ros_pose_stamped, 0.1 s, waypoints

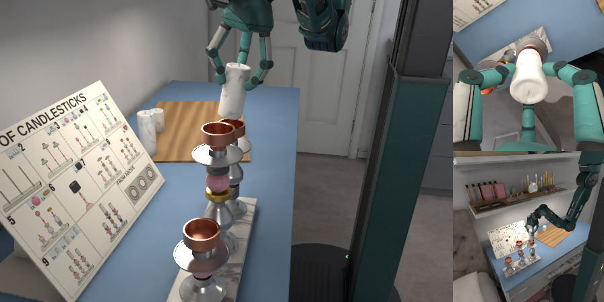R 264 347 1086, 17 5 -98, -80 -57 -16, 42, tips 0 -29 152, 26 15 152, -25 15 152. Base. Camera 112 1040 1285, 21 -87 -45, -97 -24 1
pose: {position: {x: 0.2640, y: 0.3466, z: 1.0858}, orientation: {x: -0.884, y: 0.459, z: -0.063, w: 0.060}}
gripper: {position: 0.0424}
thumb: {thumb_x: 0.0000, thumb_y: -0.0288, thumb_z: 0.1523}
index: {index_x: 0.0262, index_y: 0.0152, index_z: 0.1523}
middle: {middle_x: -0.0254, middle_y: 0.0147, middle_z: 0.1519}
base: {forward: 0.0000, left: 0.0000, turn_left: 0.000}

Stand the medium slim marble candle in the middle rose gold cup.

pose: {position: {x: 0.2631, y: 0.3472, z: 1.0804}, orientation: {x: -0.881, y: 0.465, z: -0.063, w: 0.060}}
gripper: {position: 0.0286}
thumb: {thumb_x: 0.0000, thumb_y: -0.0174, thumb_z: 0.1483}
index: {index_x: 0.0115, index_y: 0.0069, index_z: 0.1465}
middle: {middle_x: -0.0103, middle_y: 0.0062, middle_z: 0.1460}
base: {forward: -0.0001, left: 0.0000, turn_left: 0.000}
